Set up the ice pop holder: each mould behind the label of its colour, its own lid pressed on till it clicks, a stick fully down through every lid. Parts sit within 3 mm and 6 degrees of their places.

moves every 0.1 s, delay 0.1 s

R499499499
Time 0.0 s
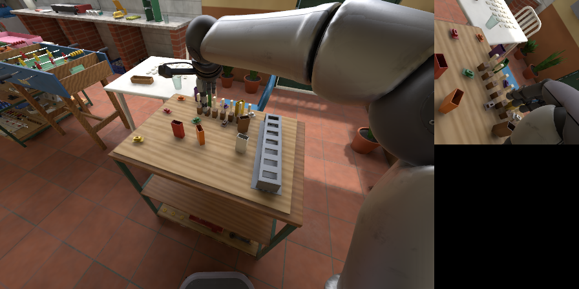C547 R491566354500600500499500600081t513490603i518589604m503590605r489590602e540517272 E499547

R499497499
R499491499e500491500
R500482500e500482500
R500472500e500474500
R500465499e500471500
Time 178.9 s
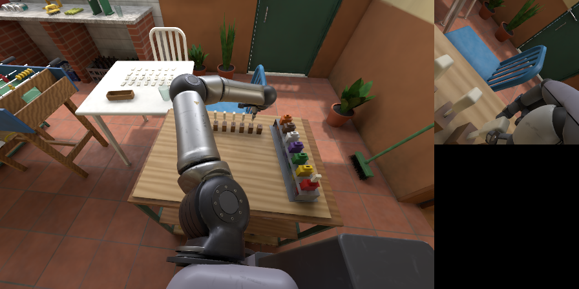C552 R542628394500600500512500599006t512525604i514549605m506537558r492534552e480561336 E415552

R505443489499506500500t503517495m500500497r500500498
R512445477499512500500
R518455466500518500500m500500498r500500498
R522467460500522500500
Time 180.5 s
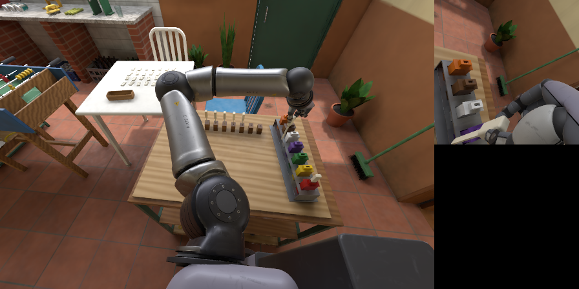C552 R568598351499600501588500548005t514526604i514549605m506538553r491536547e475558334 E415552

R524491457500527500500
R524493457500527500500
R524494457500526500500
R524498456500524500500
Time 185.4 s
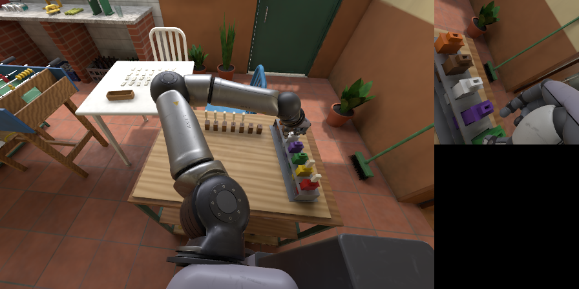C552 R565612350503600502589496545016t513519604i512560606m505536562r492534555e470557332 E415552

R470501538500474501500
R470501539499474501500
R470501539499474501500
R470501539500474501500
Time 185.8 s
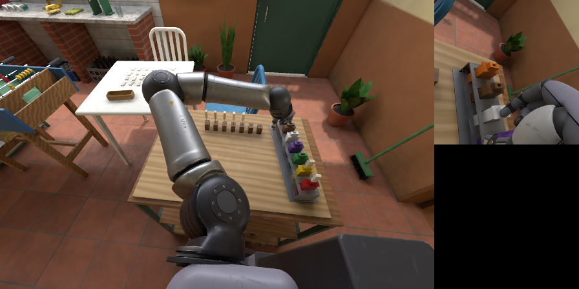C552 R556612362502600501573498568016t513519604i512560606m505536562r492534555e468556330 E415552

R470501538500474501500
R470502538500474500500
R470503538500474500500
R470504539500475500500
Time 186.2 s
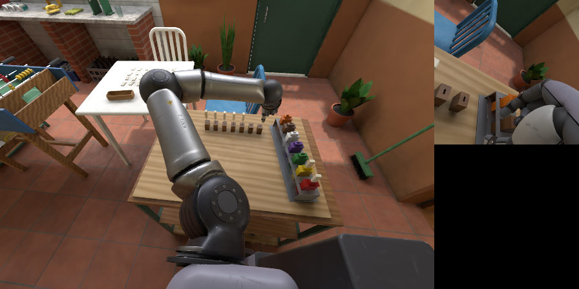C552 R547613374501600501551498586016t513519604i512560606m505536562r492534555e467555330 E415552

R471506538499475501500
R471508538499475501500
R471512538499477500500
R471516537500479500500
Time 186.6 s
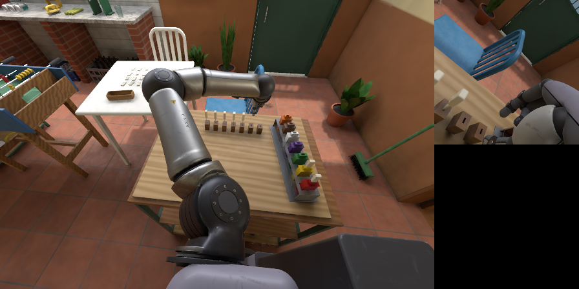C552 R538616387500600500527500596016t513519604i512560606m505536562r492534555e469555331 E415552

R476521530500484500500
R483523520500489500500
R491517511
R496509504501497500500
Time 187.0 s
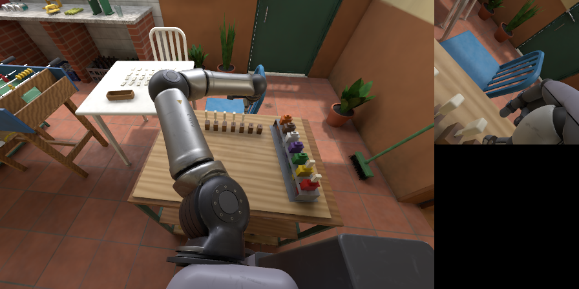C552 R532622395501600500512500599016t513519604i512560606m505536562r492534555e472557332 E415552

R498503501
hold
hold
hold
R499508499
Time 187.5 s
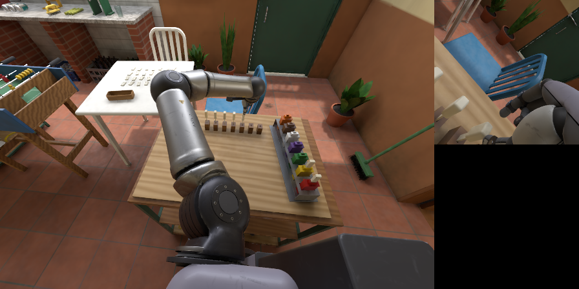C552 R531623395501600500511500599016t513519604i512560606m505536562r492534555e472557333 E415552

R499516498500499501500
R499520498
R500519499t500504500i500495500
R500514499500500500500i500494500
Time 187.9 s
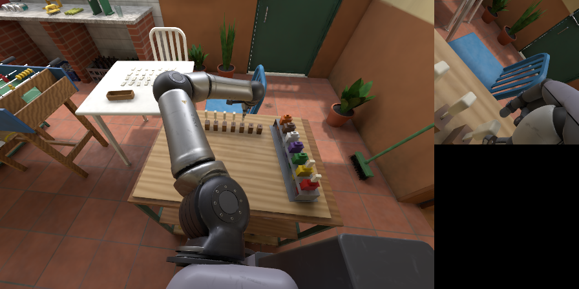C552 R531628395500600500510500599015t513520604i512559606m505536562r492534555e473558334 E415552

R500509499t500504500i500494500
Rt500504500i501494500
R499502499i501494500
Rt500503500i501494499
